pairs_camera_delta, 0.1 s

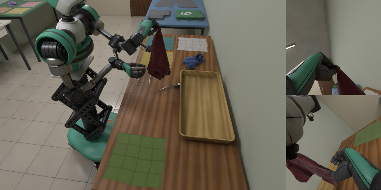R 3 -172 1203, 100 -6 2, 6 66 -75, 23, tips 15 28 124, 21 66 125, 4 66 125, -13 67 122, -28 69 109. L 76 -367 1058, 57 -22 79, -20 90 40, 0, tips 18 -51 120, 16 -61 126, 5 -48 122, -13 -49 122, -27 -51 110. Base. Camera 1680, -3 -75 -66

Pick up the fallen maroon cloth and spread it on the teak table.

R: position x=+0 y=+0 z=+0 grip=+1 thumb thumb_x=+0 thumb_y=+1 thumb_z=+0 index index_x=+0 index_y=+0 index_z=+0 middle middle_x=+0 middle_y=-1 middle_z=+0 ring ring_x=+0 ring_y=-1 ring_z=+0 little little_x=+0 little_y=-1 little_z=+0 | L: grip=+1 thumb thumb_x=+1 thumb_y=-19 thumb_z=-11 index index_x=+3 index_y=+23 index_z=-9 middle middle_x=+0 middle_y=+2 middle_z=-1 ring ring_x=+0 ring_y=+0 ring_z=+0 little little_x=+0 little_y=+0 little_z=+0
